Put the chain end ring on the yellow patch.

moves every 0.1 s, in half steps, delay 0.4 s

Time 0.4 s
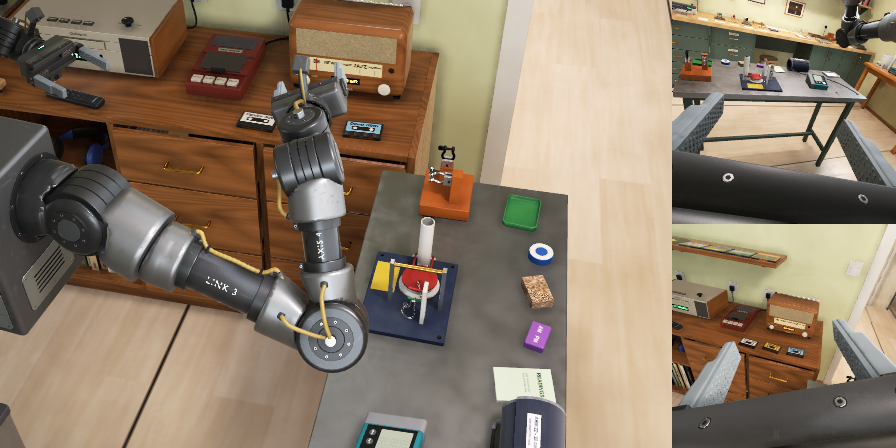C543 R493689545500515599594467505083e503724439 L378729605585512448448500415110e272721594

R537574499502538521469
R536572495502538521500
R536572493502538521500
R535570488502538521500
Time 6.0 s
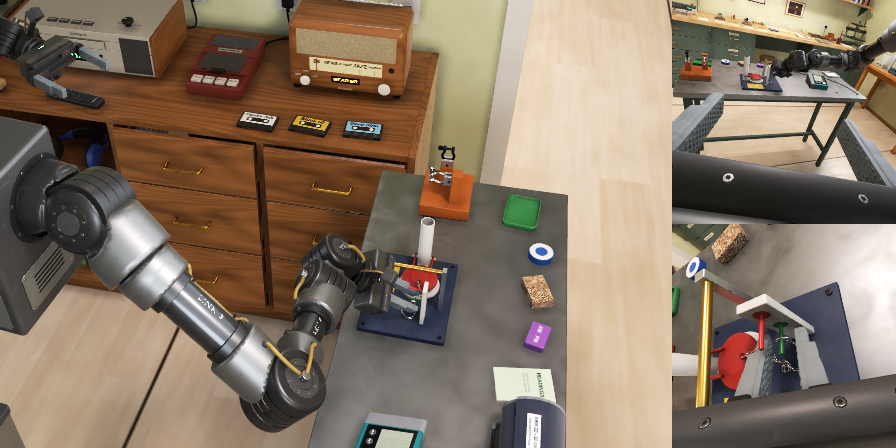C543 R542794515575564514485537408022e484751432 L378729605585512448448500415110e272721594

R500500500500500500497
hold
R498500500500500500497
hold
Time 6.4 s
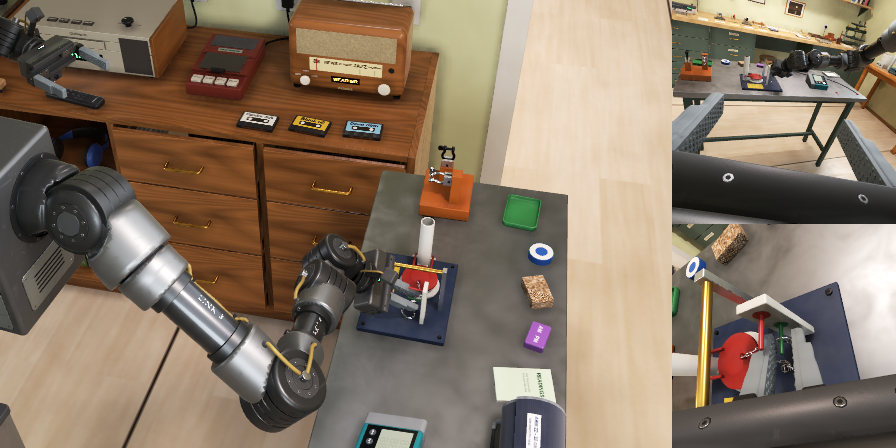C543 R542794515575564514485537408016e484751432 L378729605585512448448500415110e272721594

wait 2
R494498501
R487494504
R479492504
R473494505
R462496507496498501500
R451498511493494503500
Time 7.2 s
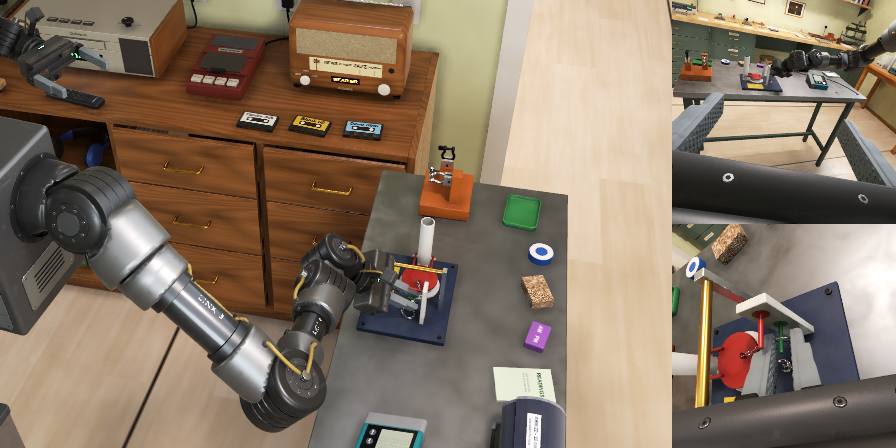C543 R541794515575565514485537408014e484751432 L378729605585512448448500415110e272721594

R439504519487490504500
R434508526481484504500
R445512540474480507500
R463514554472478509500
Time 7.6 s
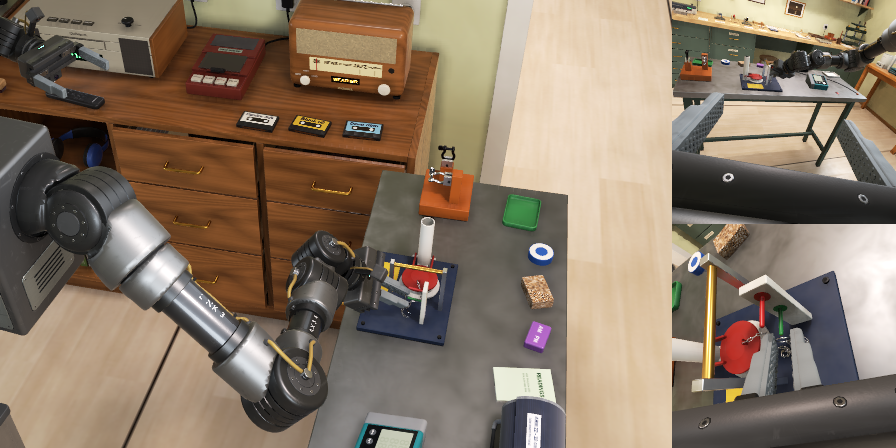C543 R536793516575565514485536408014e485750432 L378729605585512448448500415110e272721594

R489516565470480508500
R507514571472480507500
R518516565476482508500
R522518553480484506500
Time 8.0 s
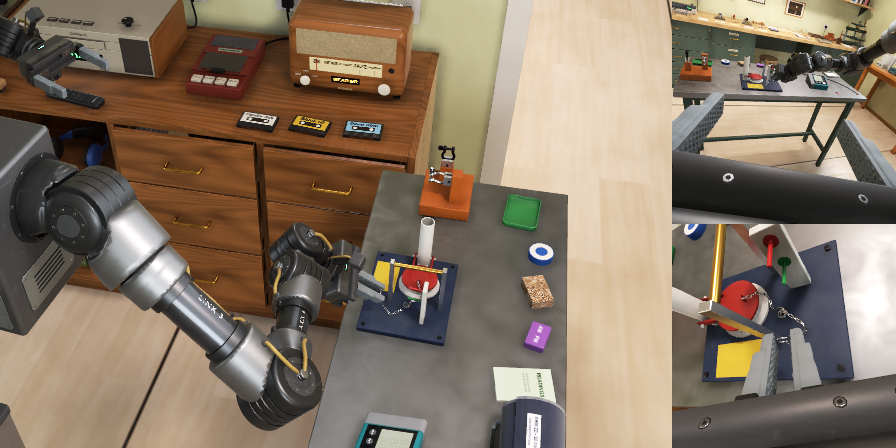C543 R525794521572568513494525403014e481756437 L378729605585512448448500415110e272721594

R520518534487490504500
R514518521494494501500
R508518510
R505516505
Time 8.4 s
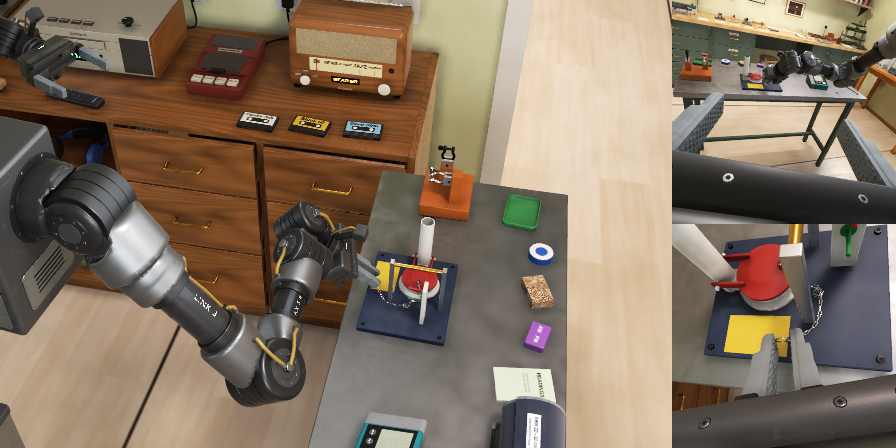C543 R524797534567574509506506400014e475767454 L378729606585512448448500415110e272721594

hold
R502504500500500502500
R500500500
hold
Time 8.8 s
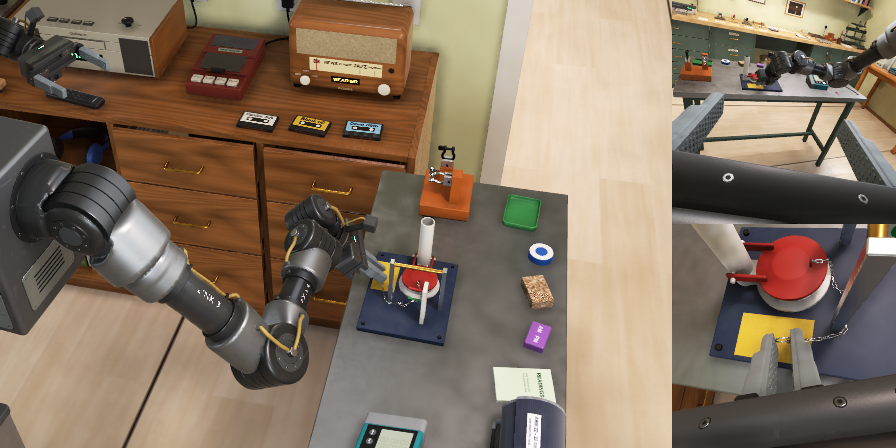C543 R527801539565576507511500401014e477766460 L378729605585512448448500415110e272721594

hold
hold
R500500500500500500522
hold
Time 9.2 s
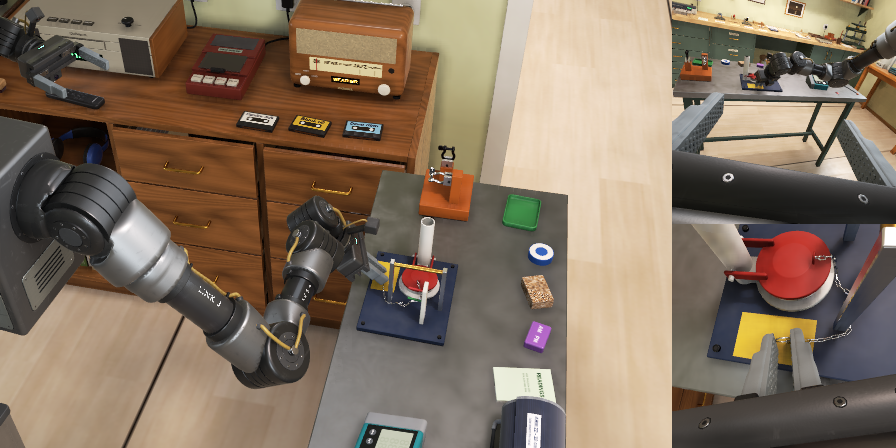C543 R528802539564576507511500401014e477766461 L378729605585512448448500415110e272721594

hold
hold
hold
hold
hold
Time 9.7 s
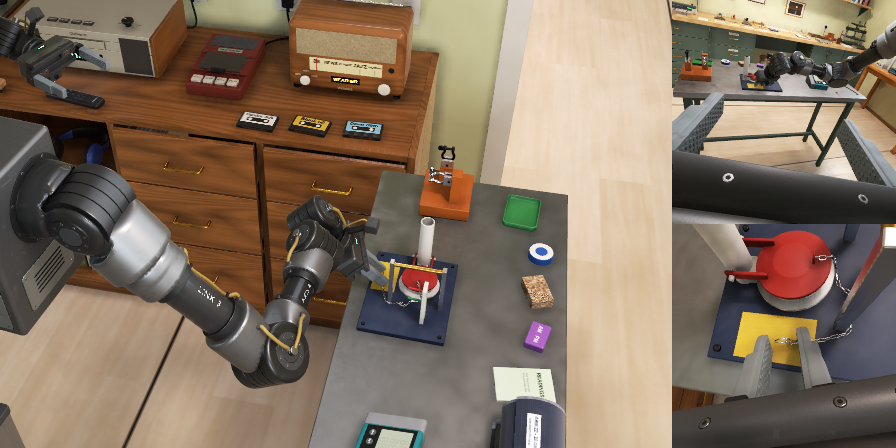C543 R528802540564576507511500401032e477766461 L378729605585512448448500415110e272721594

hold
R498498500
R496488499
R494474499500500498500
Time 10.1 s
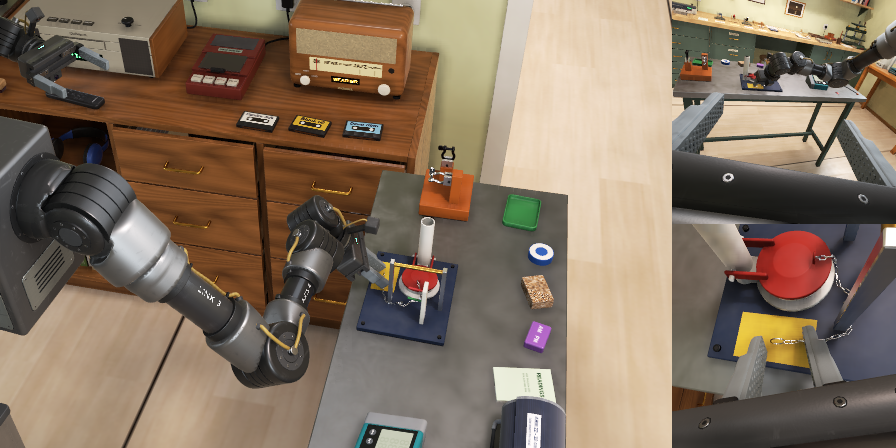C543 R528802540564576507511500401036e477766461 L378729605585512448448500415110e272721594

R490456498501500496500
R486438497501500494500
R482416499500500488500e506494499
R480396498502500480500e525480497
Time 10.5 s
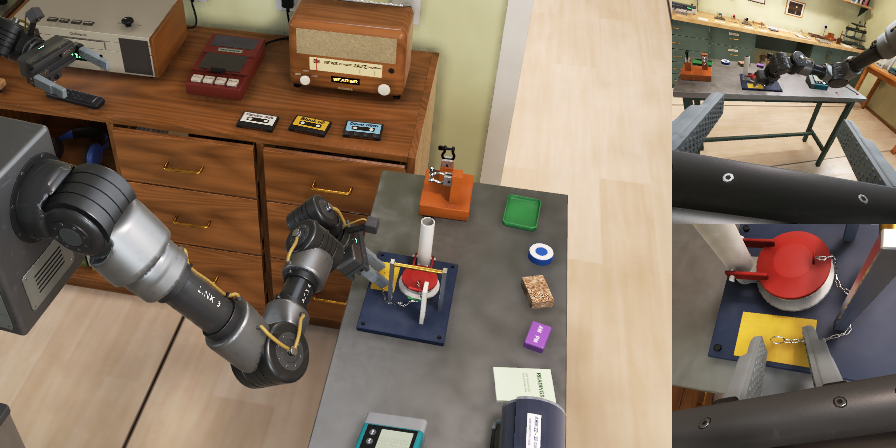C543 R528802540564576507511500401036e476767461 L378729605585512448448500415110e272721594

R480390498503500476500e537470499
R480396498503500476500
R486420499501500482500
R492446500500500488500
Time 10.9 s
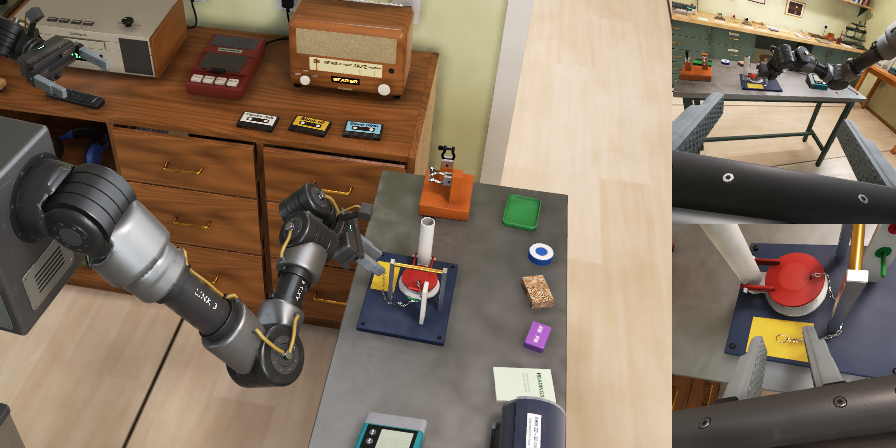C543 R525791539567574508511500401036e475768461 L378729605585512448448500415110e272721594

R496474499
hold
hold
hold
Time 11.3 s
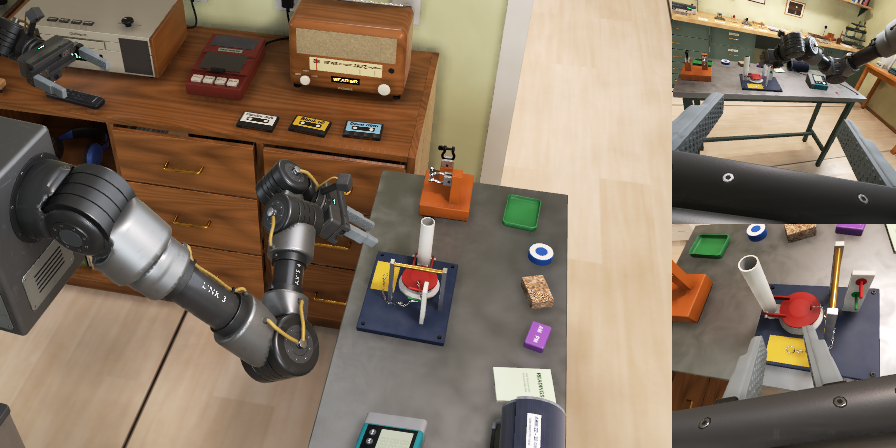C543 R521771539577563509511500401036e481762462 L378729605585512448448500415110e272721594

hold
hold
hold
hold
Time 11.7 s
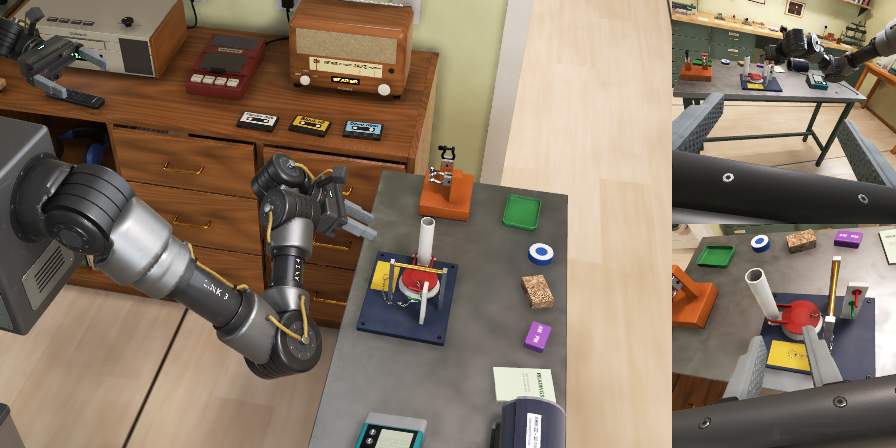C543 R521768539579561509511500401036e482762462 L378729605585512448448500415110e272721594

hold
hold
hold
hold
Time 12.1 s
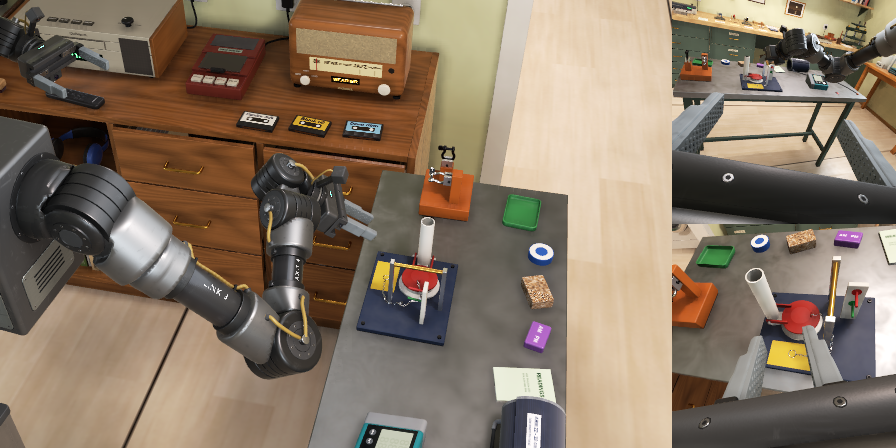C543 R521768539579561509511500401036e482762462 L378729605585512448448500415110e272721594

hold
hold
hold
hold
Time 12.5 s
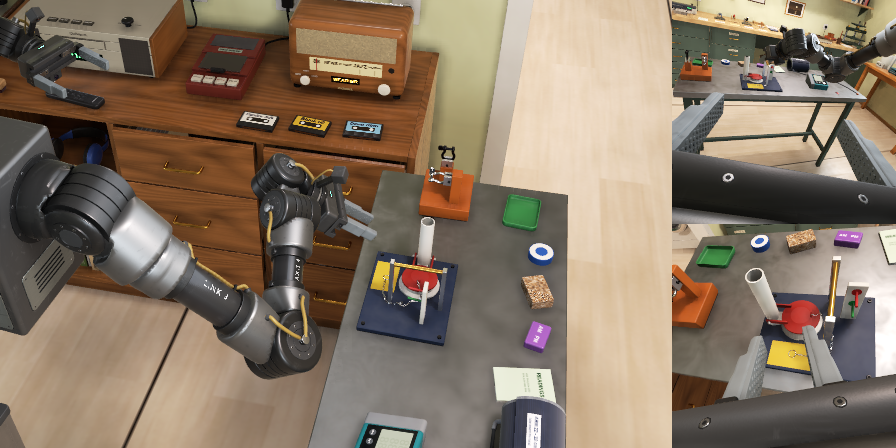C543 R521768539579561509511500401036e482762462 L378729605585512448448500415110e272721594

hold
hold
hold
hold
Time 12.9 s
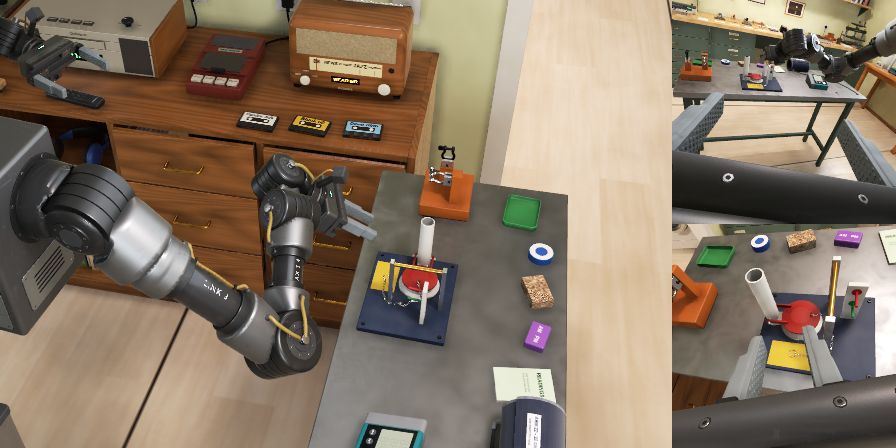C543 R521768539579561509511500401036e482762462 L378729605585512448448500415110e272721594

hold
hold
hold
hold
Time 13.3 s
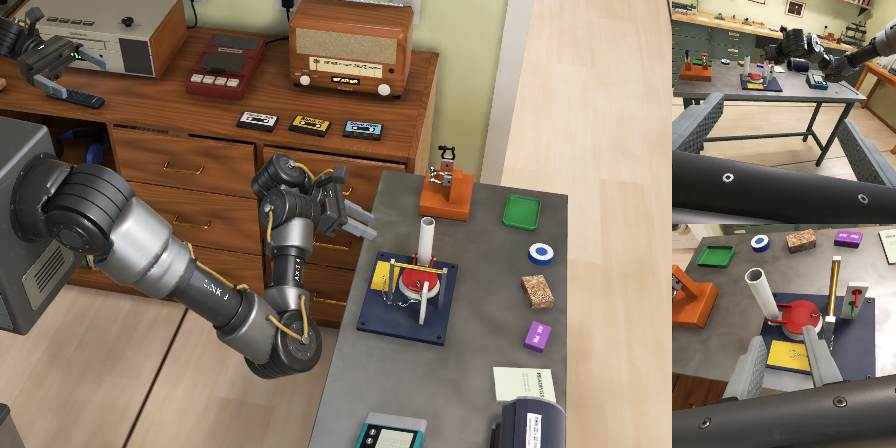C543 R521768539579561509511500401036e482762462 L378729605585512448448500415110e272721594

done
